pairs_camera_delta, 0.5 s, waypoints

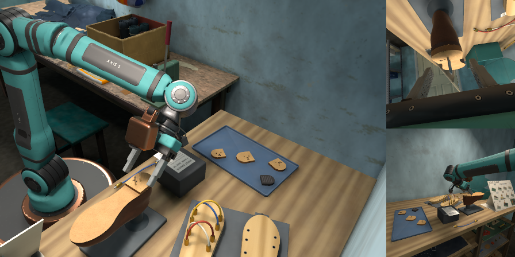R -136 117 796, -47 87 -14, 81 37 -46, 71. Camera 743, 3 -81 -59

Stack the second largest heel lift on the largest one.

position x=+46 y=-72 z=-6 rotation rx=+1.1 ry=-12.5 rz=-9.3
